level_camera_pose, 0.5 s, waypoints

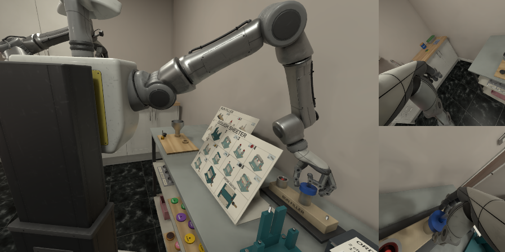R 448 371 526, 0 100 -1, 81 0 -59, 57, tips 13 14 134, 26 88 136, 7 87 135, -11 43 71. L -542 -31 1129, 0 100 0, -7 0 -100, 104, tips 9 10 133, 25 -112 135, 7 -113 135, -11 -113 131. Base. Camera 491, 1 29 96, 100 -4 0
R612593381500600499581500441057t500500500i500500500m500500500r500500500 L365492532500600500493500400104t500500500i500500500m500500500r500500500 B500500500

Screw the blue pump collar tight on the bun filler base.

R612593382500600499583500444057t500499500r500501500
